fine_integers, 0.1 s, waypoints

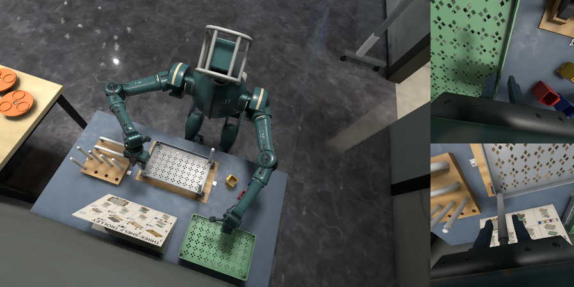R 506 -264 850, 27 0 -96, 0 100 0, 42. L 624 256 754, 0 -1 -100, -100 1 0, 26. Base. Camera 763 111 1949, -42 -3 -91, -30 95 10
50580,-26379,85036,53,28730,15,4185,62403,25572,75366,22058,-22250,40,2552,0,0,0

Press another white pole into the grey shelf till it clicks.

50580,-26379,85836,66,28745,90,4185,62441,25594,75346,22075,-22145,-7,2552,-41,12,0
